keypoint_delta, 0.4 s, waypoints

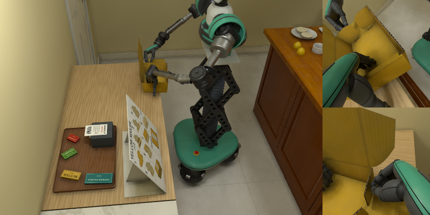R -72 1188 1805, 4 71 -71, -99 -5 -10, 0, tips 15 46 123, 21 55 126, 3 50 125, -13 51 122, -27 53 109. L -39 1226 1562, -1 100 -6, 1 -6 -100, 96, tips 15 12 123, 21 -104 125, 4 -106 125, -13 -107 121, -28 -104 102. Base. Camera 2126, 0 66 75, 100 0 0

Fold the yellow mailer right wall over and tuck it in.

R523496468454508508454508520t501511496i500492497m501497499r500501500l500501500 L500508501502496492501504492t500500500i500498500m499500501r500500500l500500499 B500500500
